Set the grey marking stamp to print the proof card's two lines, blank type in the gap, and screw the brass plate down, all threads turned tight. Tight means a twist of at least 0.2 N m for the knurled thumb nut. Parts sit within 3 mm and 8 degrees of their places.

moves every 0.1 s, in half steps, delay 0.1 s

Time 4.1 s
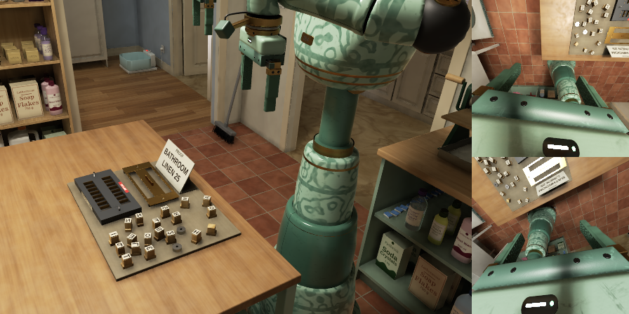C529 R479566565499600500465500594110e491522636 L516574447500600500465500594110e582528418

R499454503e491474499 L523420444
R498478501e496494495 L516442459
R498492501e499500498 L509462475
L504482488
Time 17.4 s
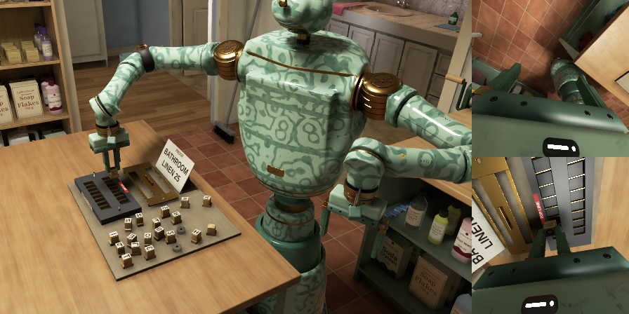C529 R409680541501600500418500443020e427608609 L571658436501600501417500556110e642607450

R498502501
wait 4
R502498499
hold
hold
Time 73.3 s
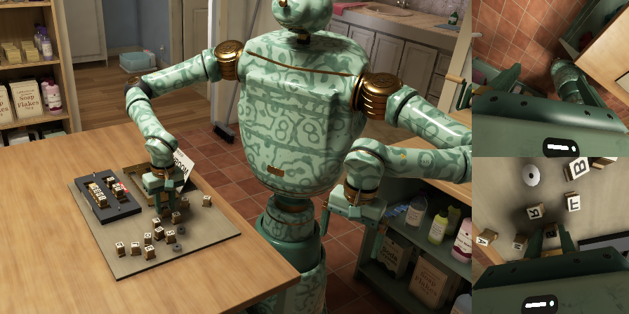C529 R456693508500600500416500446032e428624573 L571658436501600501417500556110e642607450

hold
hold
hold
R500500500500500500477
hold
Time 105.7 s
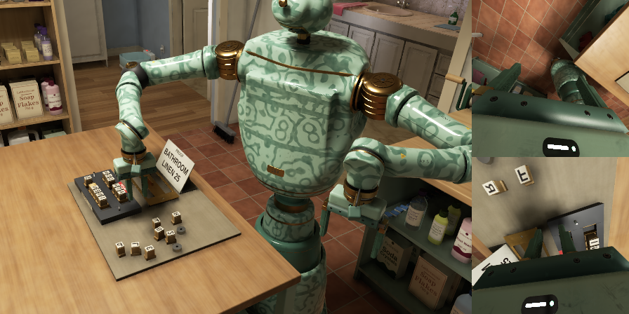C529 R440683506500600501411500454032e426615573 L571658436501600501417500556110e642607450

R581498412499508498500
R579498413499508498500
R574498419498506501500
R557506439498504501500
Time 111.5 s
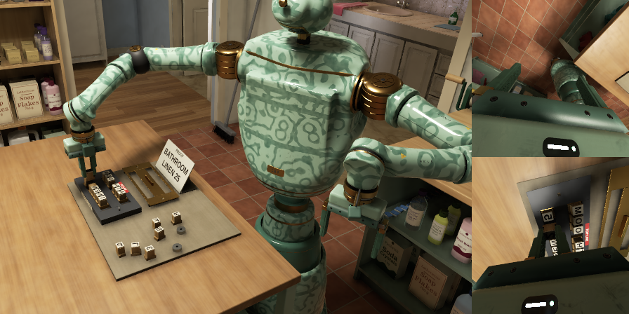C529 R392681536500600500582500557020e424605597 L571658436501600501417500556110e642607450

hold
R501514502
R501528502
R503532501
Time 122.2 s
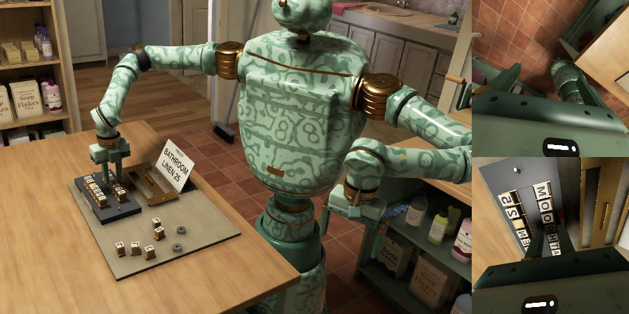C529 R412684535500600500578500562029e425605601 L571658436501600501417500556110e642607450

R514498469499426498500
R518500463501408497500
R521500460500398500500e494500464
R520498458500396500500e496502463
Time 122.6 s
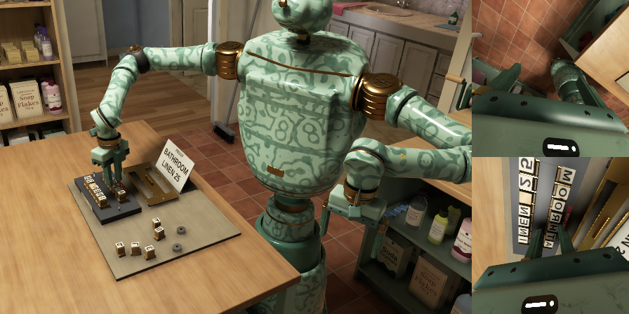C529 R415683528500600500532500595029e424606595 L571658436501600501417500556110e642608450

R520498458500396500500e497510460
R521500460500396500500e498510462
R518500458500394500500
R518498458500396500500
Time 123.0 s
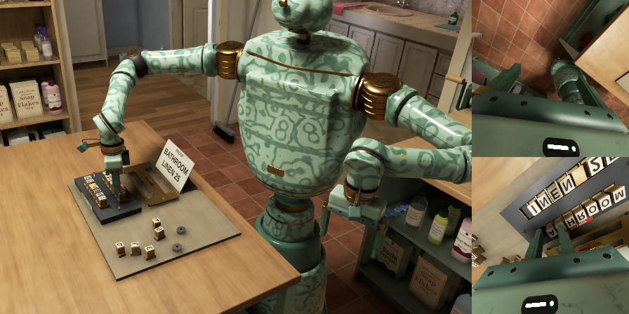C529 R419683519500600500457500590029e423607586 L571658436501600501417500556110e642607450

R520500458499396498500
R520500458499396498500
R520500458498394501500
R519498460498396501500
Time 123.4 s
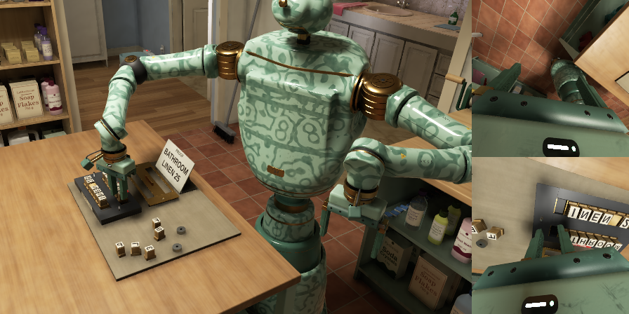C529 R423683509501600500406500534029e424610578 L571658436501600501417500556110e642607450

R521498460500394500500
R520498458500396500500
R520500458498396501500e508508460
R519500460498396501500
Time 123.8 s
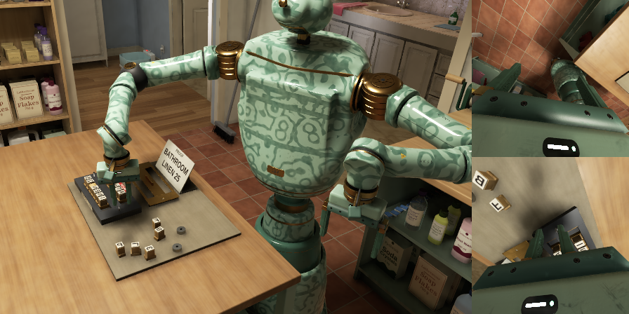C529 R427683500500600500409500458029e426613570 L571658436501600501417500556110e642607450

R518498458500394500500
R520500458500396500500
R520500458500394500500
R520498458498394501500
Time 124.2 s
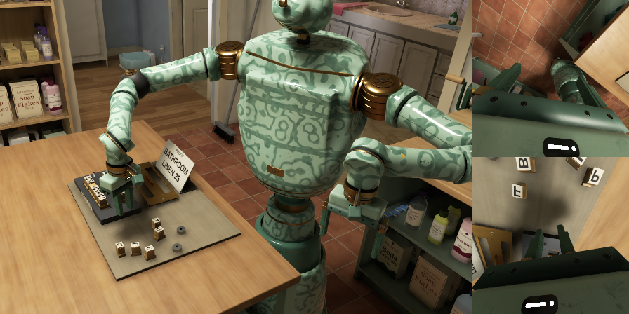C529 R431683491500600500465501406029e428616561 L571658436501600501417500556110e642607450

R521498460498394501500
R521500460500396500500
R520500458500396500500
R520500458499396498500
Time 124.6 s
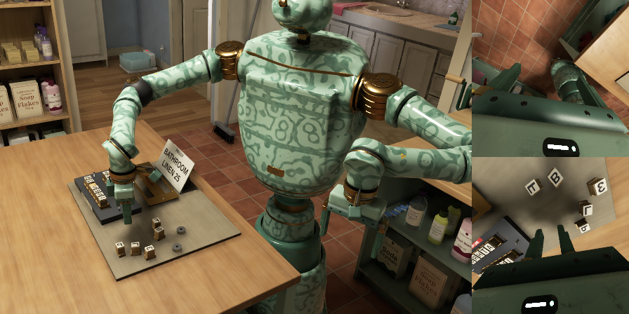C529 R435683482500600501541501409029e433620552 L571658436501600501417500556110e642607450

R519498460497396499500
R519498460498396501500
R518498458498396501500e525504460
R519500460500404500500
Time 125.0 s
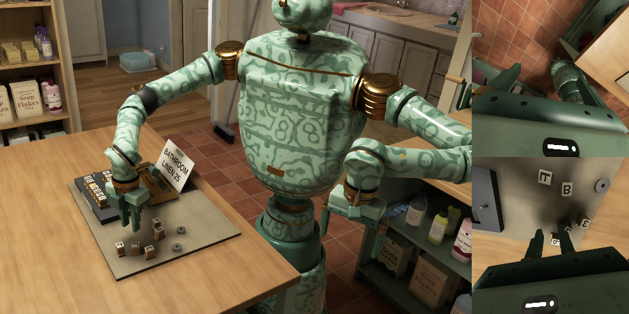C529 R439683473500600500593500464029e438622544 L571658436501600501417500556110e642607450

R516500466498414501500
R512510476498438501500
R506520487500460500500
R504516494500480500500
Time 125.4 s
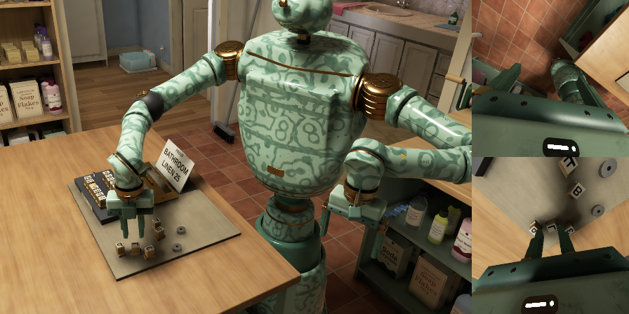C529 R442685467500600500598500518029e443624538 L571658436501600501417500556110e642607450

hold
hold
hold
R501510502
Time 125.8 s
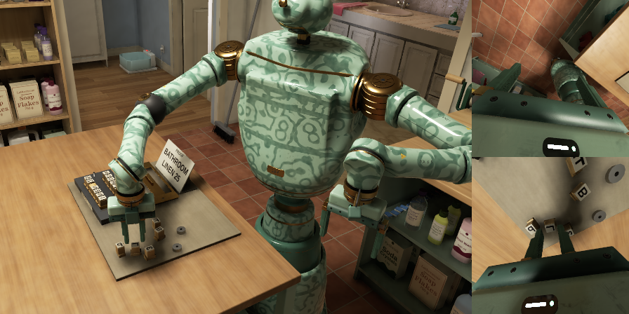C529 R442686466500600500597500524029e443624538 L571658436501600501417500556110e642607450

R498524501
R500532500
R501534502
R501524502
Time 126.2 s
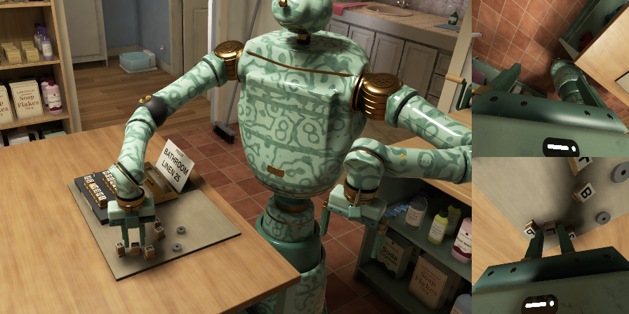C529 R442691466500600500597500524029e445627538 L571658436501600501417500556110e642607450

R500508500500500500480
R500500500
hold
hold
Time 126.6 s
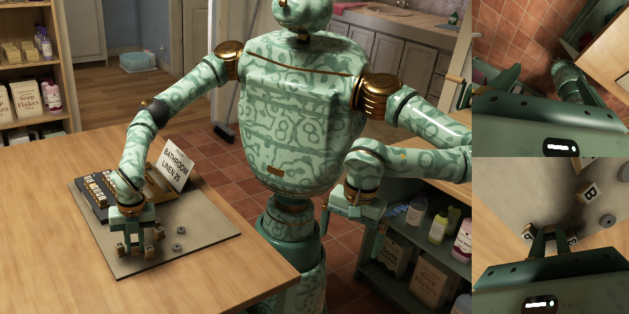C529 R442694466500600501597500524020e446628537 L571658436501600501417500556110e642607450

R501496502
R501484502
R500468500
R500454500
R499450503500502500500
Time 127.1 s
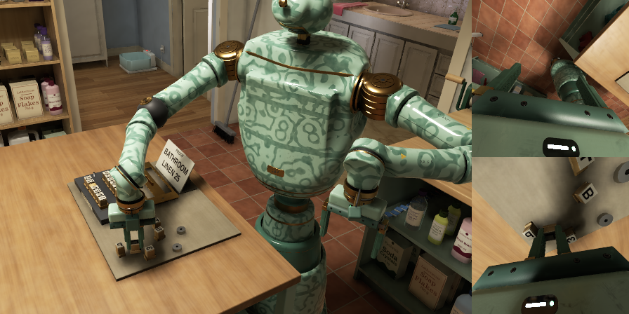C529 R442689466500600500597500524020e444625538 L571658436501600501417500556110e642607450

R497454508500512500500
R491460514500528500500
R479472528500552500500
R470486540500574500500e468480538
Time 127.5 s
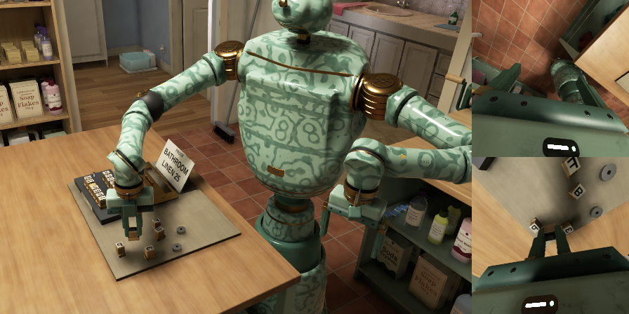C529 R441680468500600500600500509020e439621542 L571658436500600501417500556110e642607450

R463494549500590500500
R461498554502598499500
R460500557502602499500
R462498556500604500500
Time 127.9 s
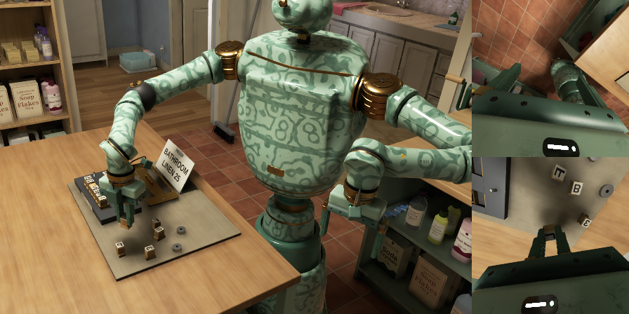C529 R433679479500600500583500444020e432618552 L571658436500600501417500556110e642607450

R460498557500604500500
R460498557500602500500
R460500557500604500500
R460500557502604499500
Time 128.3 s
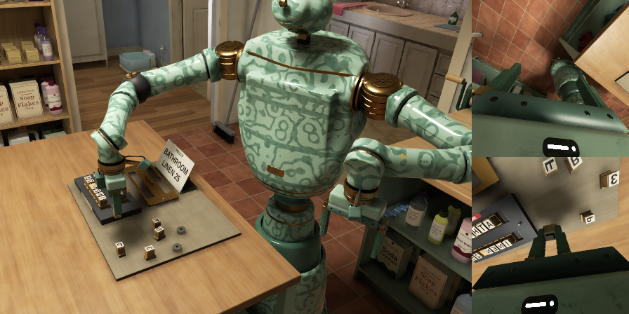C529 R424679491500600499521499402020e427615564 L571658436500600501417500556110e642607450

R460500557502604499500
R461498554502602499500e487476548
R464498551500596500500
R466500546500586500500
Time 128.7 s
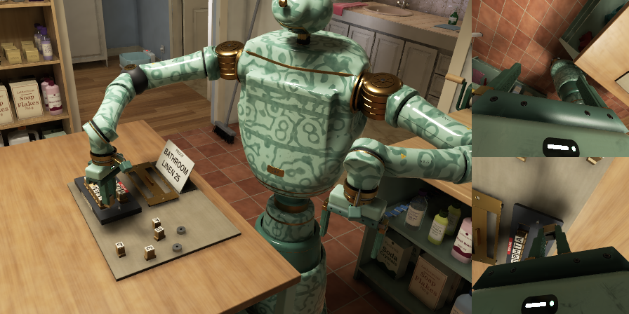C529 R416679502500600500448500415020e424611574 L571658436501600501417500556110e642608450

R477510535500562500500
R487516520500538500500
R493512509502518499500
hold
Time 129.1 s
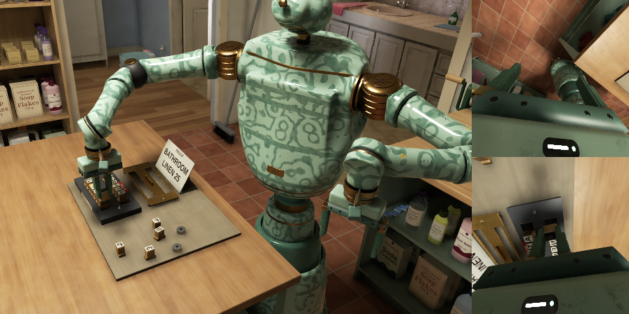C529 R411681509500600500418500443020e424611578 L571658436501600501417500556110e642607450

hold
hold
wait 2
R503498501
hold
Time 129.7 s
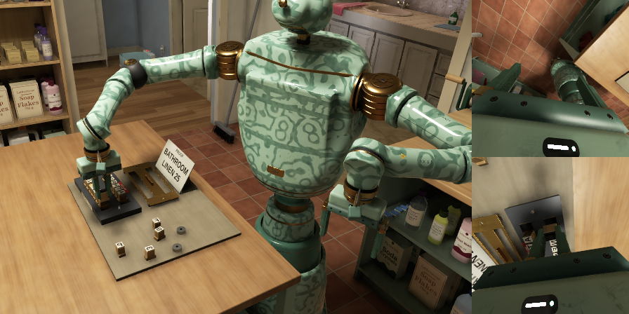C529 R411681509501600500418501443020e424611578 L571658436501600501417500556110e642607450

hold
R500500500
hold
R502502499
R502514499
R500526500
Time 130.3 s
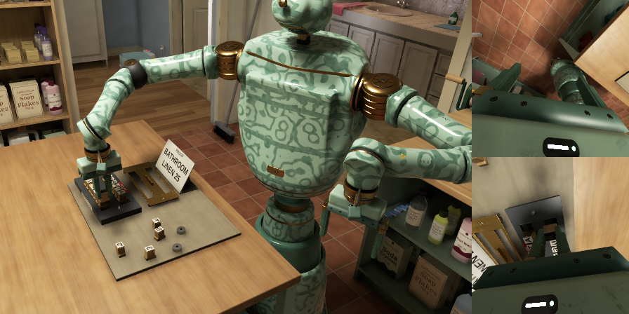C529 R411683509501600500418501443020e424612578 L571658436501600501417500556110e642607450

R500530500499500503500
R500528500
R501528502
R501522502
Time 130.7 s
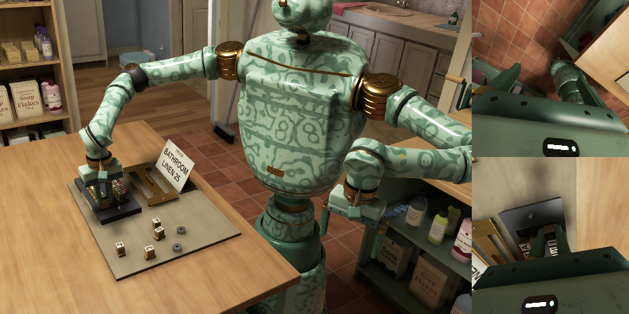C529 R411689509500600500418500443020e425615577 L571658436501600501417500556110e642607450

R501514502
hold
hold
R500500500500500500512
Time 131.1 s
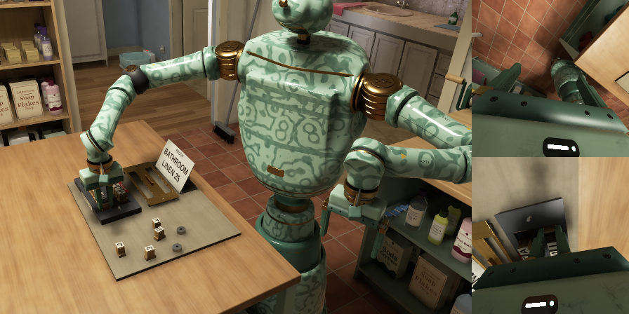C529 R411691509499600500418499443020e425616577 L571658436500600501417500556110e642607450

hold
hold
hold
R501486502
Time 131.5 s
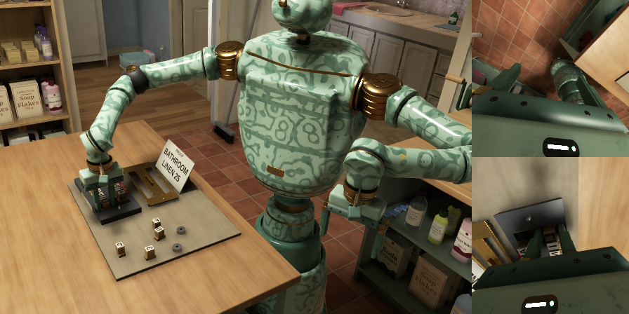C529 R411691509499600500418499443032e425616577 L571658436501600501417500556110e642608450

R500462500
R502456499500494500500
R509468496502484499500
R518484491501464497500
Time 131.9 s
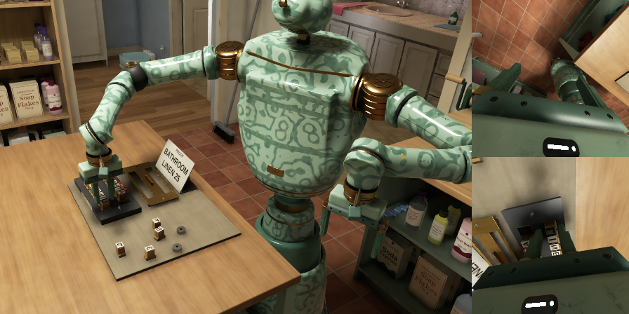C529 R412684508500600500421500439032e424613578 L571658436501600501417500556110e642607450

R528494483499440498500
R537500479500422500500
R542500477500410500500
R545498473500404500500
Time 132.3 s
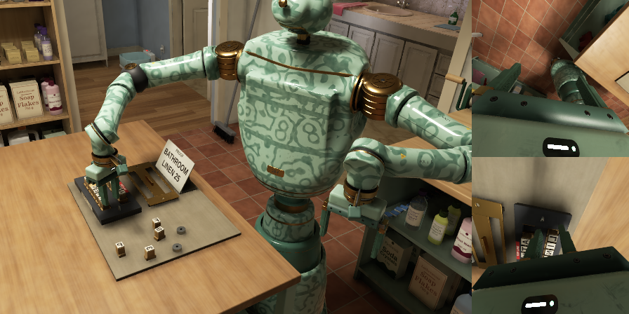C529 R419683504500600500464500407032e425615574 L571658436501600501417500556110e642608450

R545498473500402500500e506508476
R546500475500402500500e506506476
R546500475499402498500e506508476
R544500476499404498500
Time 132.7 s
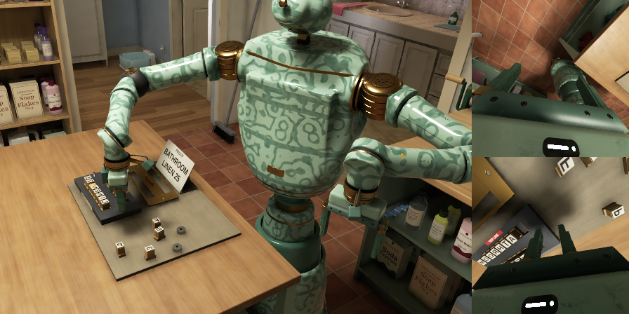C529 R429683498500600500535500406032e426616569 L571658436501600501417500556110e642608450

R545500473500402500500
R545498473500404500500
R544498476499404498500
R544498476499402498500
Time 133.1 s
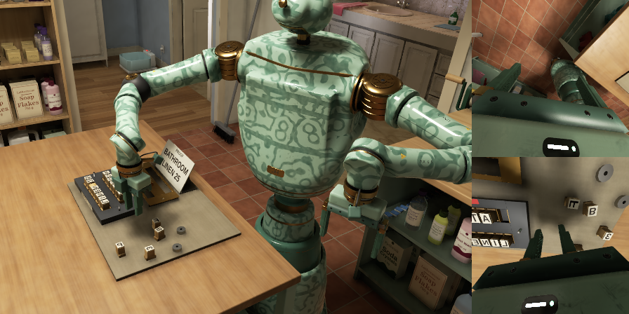C529 R439683493500600500589500453032e428619563 L571658436501600501417500556110e642608450

R544500474498402501500
R545500473498404501500
R546500475499404498500
R544500476499406498500
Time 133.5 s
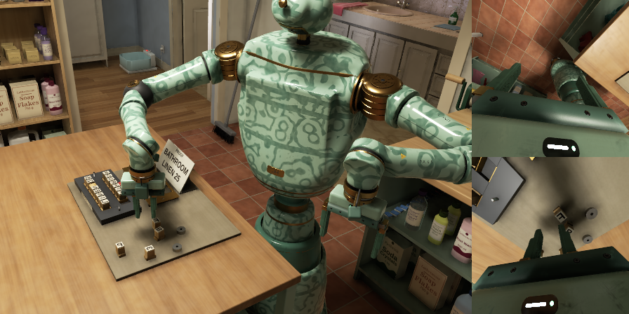C529 R448683487500600500597500524032e432623557 L571658436501600501417500556110e642608450

R541500478500414500500
R531504481500430500500
R521516487500452500500
R513518495500474500500
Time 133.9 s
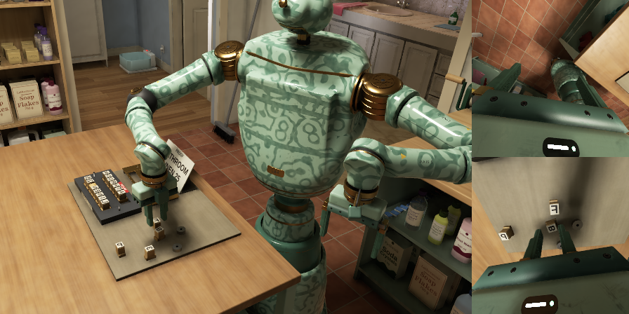C529 R455685483500600500572500569032e435626552 L571658436501600501417500556110e642608450

hold
hold
R500500500
hold
R500506500
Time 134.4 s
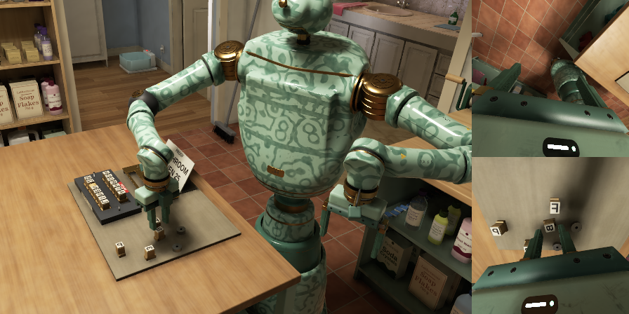C529 R456686483500600500569500572032e436627552 L571658436501600501417500556110e642608450

R499516503
R499526503
R500534500e515532505
R500530500e522546506
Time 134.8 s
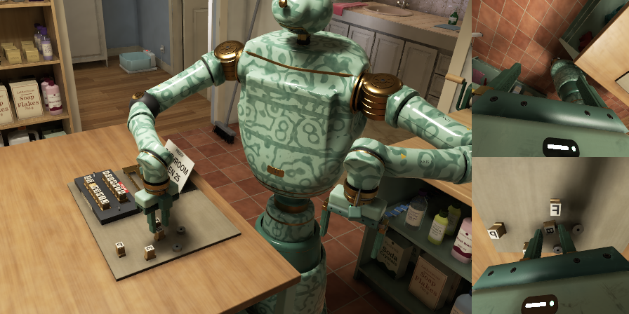C529 R455690483500600500569500572032e437631552 L571658436501600501417500556110e642607450

R501518502e516536509
R501504502498502501477e507516506
hold
R501500502500500500500
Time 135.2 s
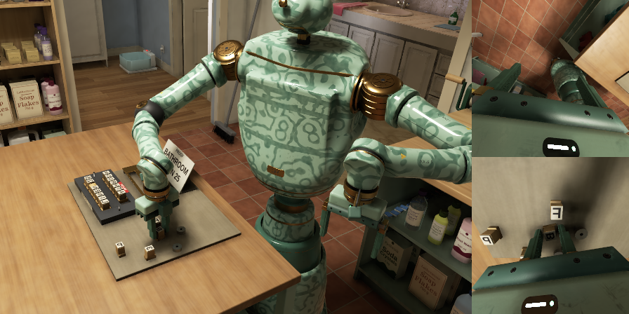C529 R455694483500600500570500571020e440636553 L571658436501600501417500556110e642607450

R500500500
R500490500
R500476500
R500460500
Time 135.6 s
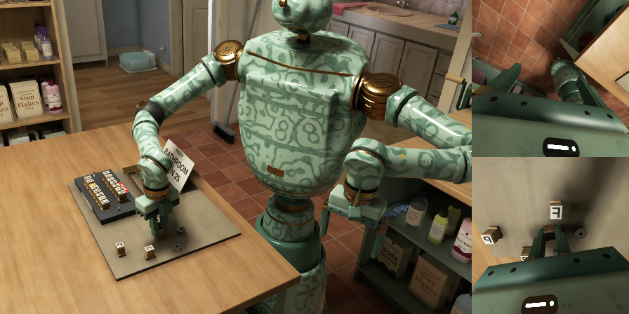C529 R455691483500600500570500572020e439634553 L571658436501600501417500556110e642607450

R500450500
R497450503500506500500
R495458509500516500500
R489468515502536499500
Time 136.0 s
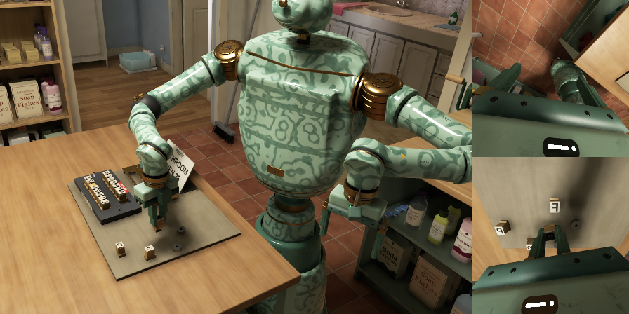C529 R455682483500600500574501568020e436629553 L571658436501600501417500556110e642607450

R480480521502560499500
R472490528500580500500
R470494533500590500500
R469498536500594500500
